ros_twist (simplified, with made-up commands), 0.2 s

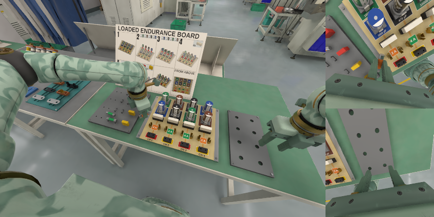R 418 -284 103, 0 0 -100, 0 -100 0, 49. L 436 199 68, 3 -5 -100, -74 -68 1, 13. Base. Head 17 50. Camera 145 23 495, 62 19 -76, 29 -96 0

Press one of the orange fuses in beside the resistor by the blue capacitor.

right_twist: {linear: {x: 0.000, y: 0.000, z: 0.000}, angular: {x: 0.00, y: 0.00, z: 0.00}}
right_gripper: {position: 0.049}
left_twist: {linear: {x: -0.033, y: -0.086, z: -0.010}, angular: {x: -0.02, y: -0.03, z: -0.71}}
left_gripper: {position: 0.000}
cmd_vel: {linear: {x: 0.000, y: 0.000}, angular: {z: 0.00}}
head: {pan: 0.00, tilt: 0.00}
